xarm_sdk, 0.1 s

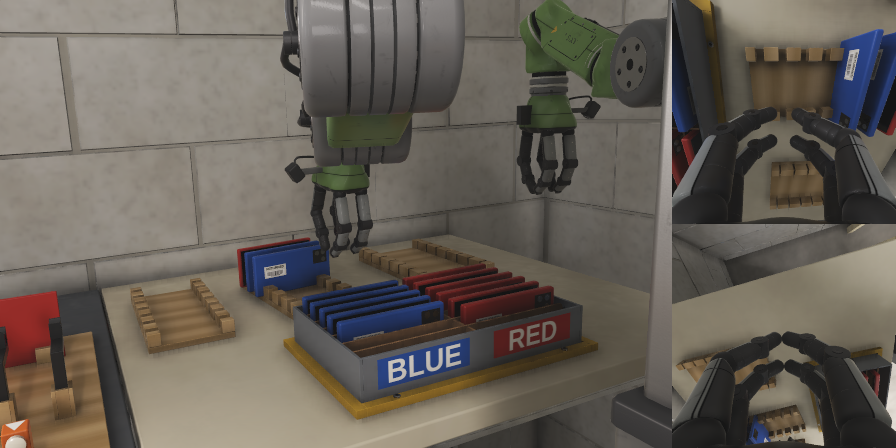R 472 -334 171, 0 0 -100, -98 22 0, 0, tips 18 -10 145, 18 6 145, -18 8 145, -18 -8 145. L 550 15 105, 11 0 -99, 99 7 11, 15, tips 18 16 147, 18 -16 147, -18 -16 147, -18 15 146. Base. Camera -270 391 317, 89 -40 -20, -42 -91 -4
right.set_servo_cartesian([472.1, -333.9, 171.2, 179.9, 0.1, -102.6])
right.set_gripper_position(0)
right.move_thumb(18.4, -9.7, 144.6)
right.move_index(18.4, 5.8, 145.2)
right.move_middle(-18.4, 7.6, 144.6)
right.move_ring(-18.4, -8.2, 144.8)
left.set_servo_cartesian([549.7, 15.1, 104.8, 173.9, 0.3, 94.3])
left.set_gripper_position(103)
left.move_thumb(18.3, 15.6, 146.8)
left.move_index(18.4, -15.8, 146.8)
left.move_middle(-18.4, -15.6, 147.0)
left.move_ring(-18.4, 15.4, 146.2)
base.move(0.0, 0.0, 0.0)

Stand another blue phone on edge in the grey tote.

right.set_servo_cartesian([472.2, -333.9, 171.0, 179.9, 0.1, -102.6])
right.move_thumb(18.4, 3.8, 138.1)
right.move_index(18.4, -12.2, 134.2)
right.move_middle(-18.4, -10.5, 133.6)
right.move_ring(-18.4, 10.3, 133.8)
left.set_servo_cartesian([599.4, 35.0, 104.3, 173.4, 0.3, 95.3])
left.set_gripper_position(101)
left.move_index(18.4, -15.5, 146.9)
left.move_middle(-18.4, -15.5, 147.0)
left.move_ring(-18.4, 15.5, 146.2)
